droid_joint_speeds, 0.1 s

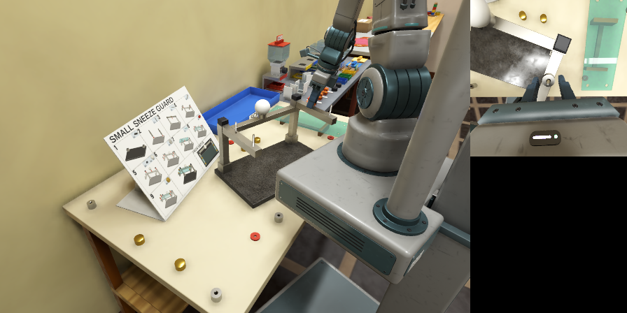R joints 35 19 -1 138 39 18 -94, 381 -177 219, 23 7 -97, 36 -93 1, 39. Torso joints 607. Base. Camera -186 611 630, 65 -51 -56, -63 -78 -2

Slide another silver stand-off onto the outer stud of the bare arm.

[-0.25, -0.29, -0.27, 0.00, -0.32, 0.27, 0.36, 0.64, 0.001, 0.000, 0.000, 0.00]
